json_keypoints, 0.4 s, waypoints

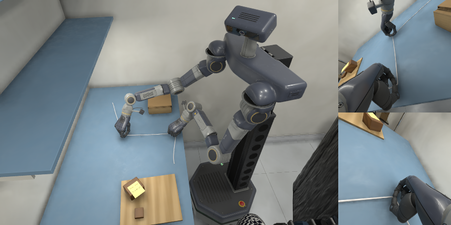R 657 -168 1, -1 0 -100, 70 72 -1, 0, tips 18 39 107, 20 52 108, 7 45 63, -10 43 56, -22 42 51. L 359 -91 1, 0 0 -100, -100 -7 0, 0, tips 18 -39 107, 20 -51 108, 6 -45 63, -10 -43 56, -22 -42 51. Base. Camera 576 809 1026, -15 -73 -67, -97 23 -3
{"right": {"points": [657.3, -167.8, 121.2, 649.7, -175.3, 1.3, 663.6, -161.0, 1.2], "thumb": [18.0, 39.3, 106.7], "index": [19.8, 51.6, 107.5], "middle": [6.7, 44.9, 62.6], "ring": [-10.5, 42.9, 55.9], "little": [-22.0, 42.0, 50.9]}, "left": {"points": [358.2, -91.3, 121.2, 348.6, -91.5, 1.2, 368.5, -90.1, 1.2], "thumb": [18.0, -38.8, 106.7], "index": [19.9, -50.8, 107.5], "middle": [6.5, -44.8, 62.7], "ring": [-10.0, -42.8, 56.0], "little": [-21.7, -41.6, 50.9]}, "base": [0.0, 0.0, 0.000]}

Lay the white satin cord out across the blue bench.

{"right": {"points": [656.7, -159.3, 114.2, 650.1, -167.2, -5.8, 663.8, -152.2, -5.8], "thumb": [18.5, 51.8, 98.7], "index": [21.2, 41.0, 100.6], "middle": [6.7, 44.9, 62.5], "ring": [-10.7, 43.2, 55.6], "little": [-21.6, 42.0, 51.0]}, "left": {"points": [353.7, -98.6, 114.5, 343.8, -98.9, -5.5, 363.7, -97.5, -5.5], "thumb": [18.7, -50.8, 99.4], "index": [21.3, -39.9, 100.4], "middle": [6.5, -44.6, 62.9], "ring": [-10.1, -43.0, 55.9], "little": [-21.3, -41.6, 50.8]}, "base": [0.1, 0.0, 0.000]}
